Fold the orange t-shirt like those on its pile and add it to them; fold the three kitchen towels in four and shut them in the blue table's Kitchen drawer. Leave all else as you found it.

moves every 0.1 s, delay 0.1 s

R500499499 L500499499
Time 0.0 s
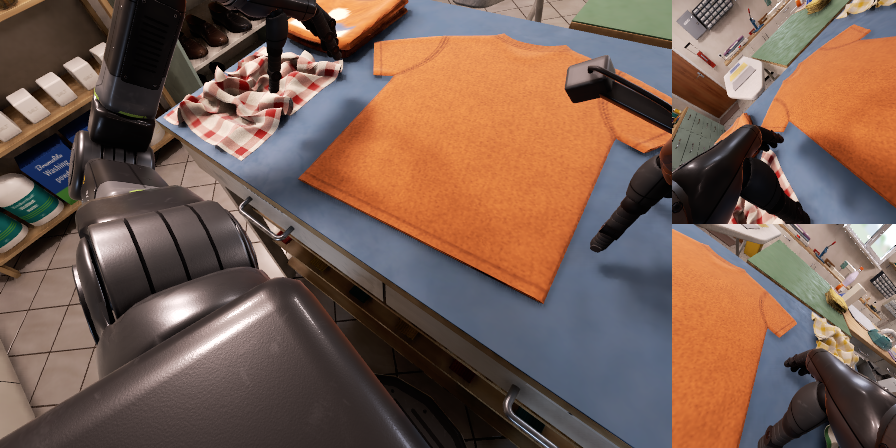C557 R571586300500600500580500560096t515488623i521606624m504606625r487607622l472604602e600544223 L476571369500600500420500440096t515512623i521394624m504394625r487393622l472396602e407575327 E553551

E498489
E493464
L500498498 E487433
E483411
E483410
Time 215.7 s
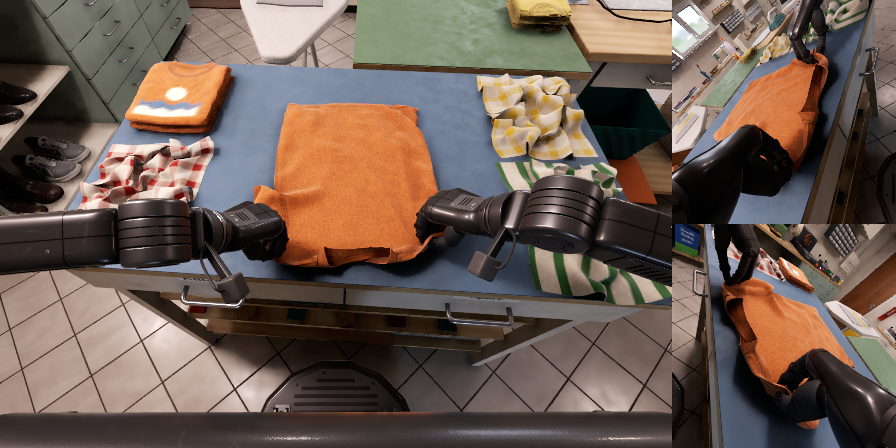C558 R540624316498600502433497574000t516543622i521557625m504556624r487553622l472554609e628573262 L471625311502600502431503428000t515455622i521443626m504448624r488451622l472449610e375569278 E500556

R501503491 L500502494499503501500
R500502493499500498500 L500502496498503501500
R500501495t500505498i500494498r500501500l500501500 L499501497499503501500t501496499i500507498m500500499r499498500l500498500
R500500497499499499500t500497501i500499500m500502501r500505500l500506500 Lt501503501i500503499m500497501r499494500l500495500
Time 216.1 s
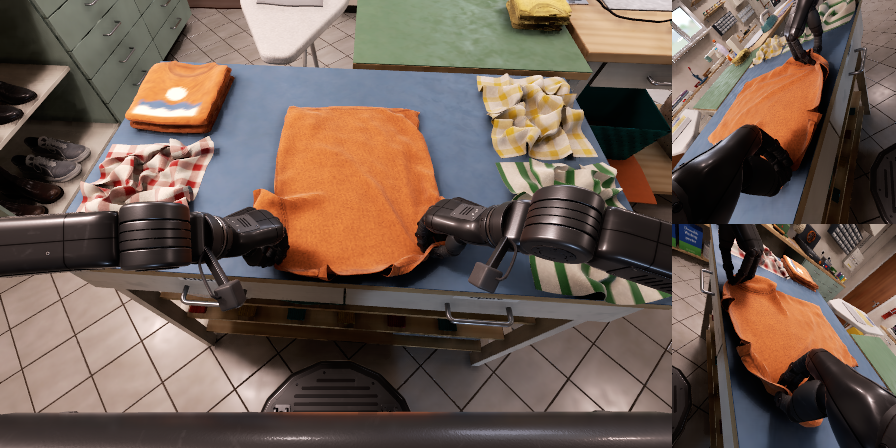C558 R541626313500600501433500574000t516543622i521557625m504556624r487553622l472554609e628574261 L471626309500600500428500430000t515455622i521443626m504448624r488451622l472449610e375569278 E500556

Rt499491502i500502500m500504501r500507500l500507500 L499499499500501500500t500510502i500498499m500493501r500490500l500493500
R501499499500499500500t499491502i500503500r500506500l500507500 L500499499500501500500i499500499m500496501r500493500l500493500
Rt499490501i500506500m500505500r500506500l500506500 Lt500512501i500494500m500493501r500492500l500493500
R500499499500499500500t500496500i500502500m500502500r500503500l500503500 L500499500500501500500t500504500i500497500m500498500r500498500
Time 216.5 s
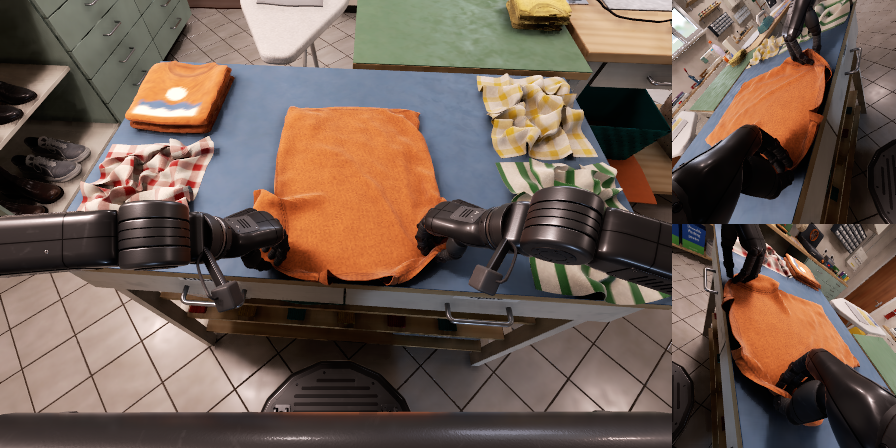C558 R541626312500600500432500574009t515535624i521559625m504560625r487559622l472562609e629573261 L471626308500600500427500432006t515463624i521443625m504442625r487442621l472441609e375569278 E500556

R500499499500499500500t500494500i500505500m500505500r500506500l500505500 L499499500500501500500t500506500i500493500m500494500r500494500l500493500
R500499499500498500500t500498500i500502500m500502500r500503500l500502500 L499499500500501500500t500501500i500498500m500498500r500498500l500497500
R500499498t500494500i500506500m500506500r500506500l500506500 L499499499500501500500t500506500i500494500m500493500r500493500l500493500
R500500497t500498500i500502500m500502500r500502500l501502500 L499499499500502500500t500502500i500498500m500498500r500498500l500498500
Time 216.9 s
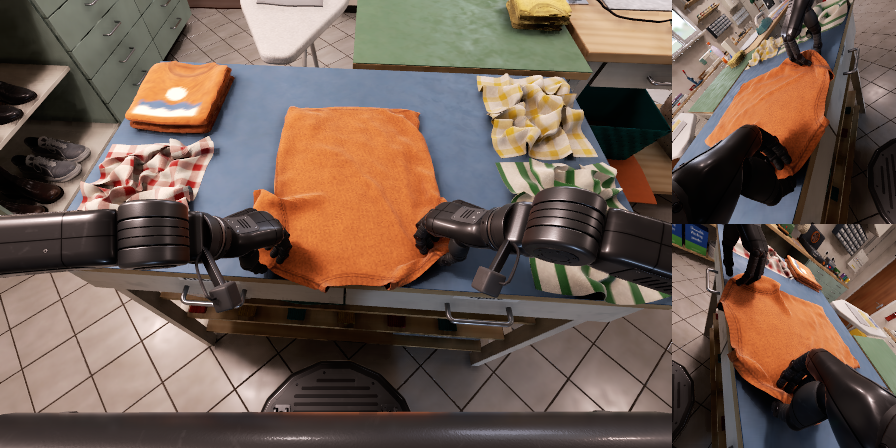C558 R541625312500600500431500572019t515530624i521564625m504564625r487565621l472566609e629573261 L471626308500600500426500433017t515469624i521437625m504437625r487437621l472435610e375568277 E500556

R501500494499498500500t500495500i500505500m500505500r500504500l501505500 L498499498499502500500t500505500i500495500m500495500r500495500l500495500
R502500492499496499500t500498500i500502500m500502500r500502500l500502500 L498499497499503501500t500502500i500498500m500498500r500498500l500498500
R503499489498495498500t500496500i500504500m500503500r500504500l500504500 L498498495499503501500t500504500i500497500m500497500r500497500l500496500
R504499486498495498500m500502500 L498498494499504501500m500498500
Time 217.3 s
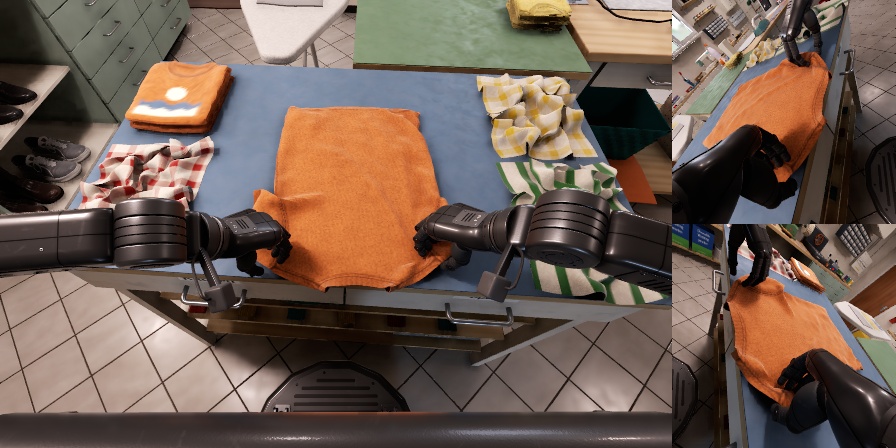C558 R542626310501600499429501570028t515525624i521568625m504569625r487569622l473571609e630571259 L470626307499600499424499435026t515473624i521433625m504432625r487432621l472430610e374567277 E500556

R504499486498495498500m500503500 L497498495499503501500t500503500i500497500m500497500r500498500l500497500
R505498489499495498500t500498500i500502500r500502500l500502500 L497497497499503501500r500498500
R505494495499496500500 L496493500t501502500i500497500m500498500r500497500l500498500
R506487500500498501500t501497500i500502500m500502500r500502500l500502500 L495487503500501500500t501503500m500498500r500497500l500498500e495488497
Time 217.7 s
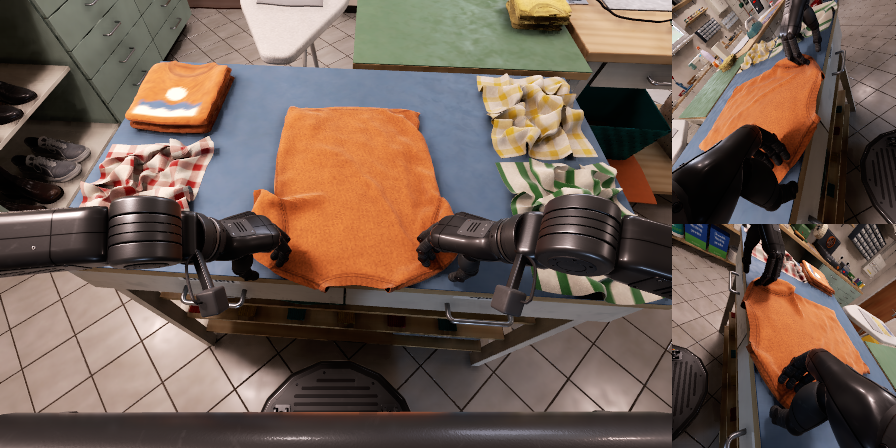C558 R544625305504600497424505565034t514523624i521571625m504572625r487572622l473574609e631569257 L469625306498600498421497438032t514476624i521430625m504429625r487429622l472427610e374566276 E500556

R507479504501500502500 L492479506501500499500i500498500m500498500l500498500e493484493
R507473506502500502500t500497500i500502500m500502500r500502500l500502500 L491473507501500498500t500503500i500498500m500498500r500498500l500498500e491482490
R508470508502500502500l500502500 L489472509501500498500i500498500m500498500r500498500l500498500
R509470509t500499500 L488472510
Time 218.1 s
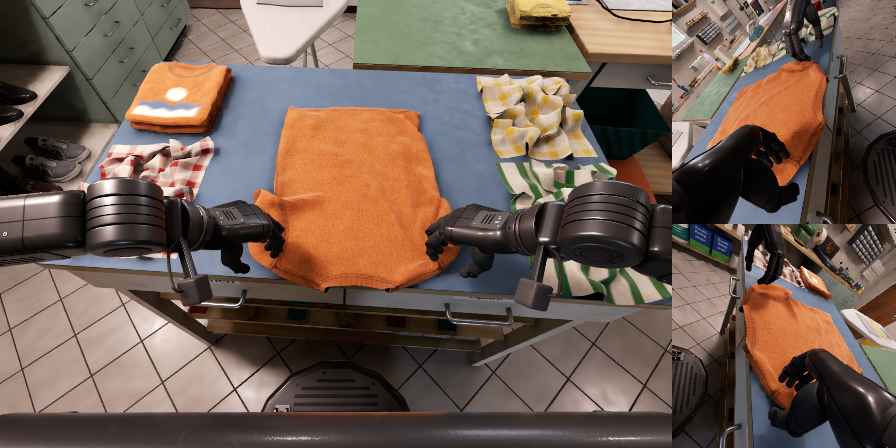C558 R546617306501600499423502564039t515520624i521573625m504574625r487574622l472576609e633563254 L466617308500600499421499439037t515479624i521427625m504427625r487426622l472425610e371559273 E500556

R512474511501501501500 L486476512501499499500t500501500
R514479513500502501500 L485479514500497500500
R517481516500503500500 L483481516500496500500
R520482519500503500500 L482481519500497500500
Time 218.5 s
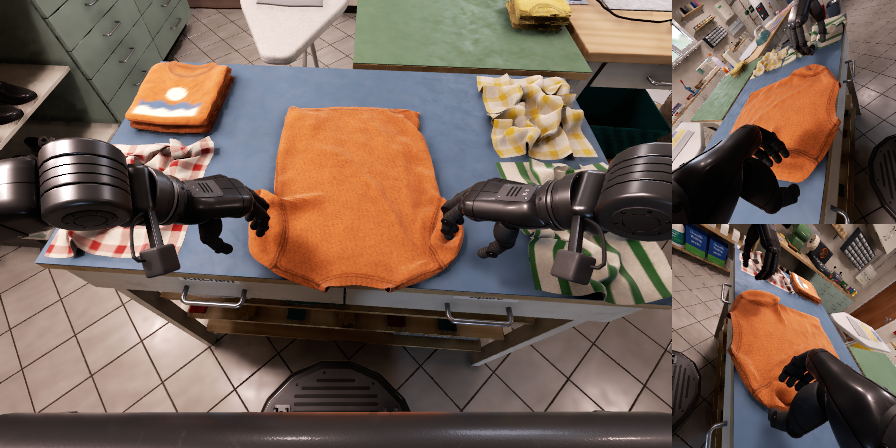C558 R551608311500600500424500566040t515519624i521574625m504574625r487575622l472577609e634559251 L461608313500600500422500437039t515480624i521426625m504426625r487425622l472424610e368555268 E500556

R523483522500503500500 L480483521500497500500
R525484524 L478484523500496500500
R528484527500502500500 L477485525500496500500
R530485529500503500500 L475486528500496500500
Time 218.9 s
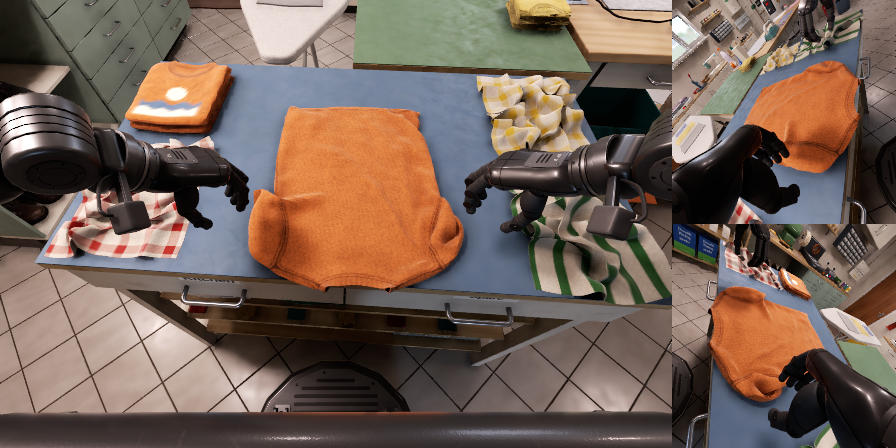C558 R560601319500600500427500568040t515519624i521574625m504574625r487575622l472577609e635557250 L453601321501600500426501433039t515480624i521426625m504426625r487425622l472424610e366553265 E500556

R532487531500503500500 L474487529500497500500
R531489531500503500500 L474488528500497500500
R521493521 L483492519
R510496509 L492496509
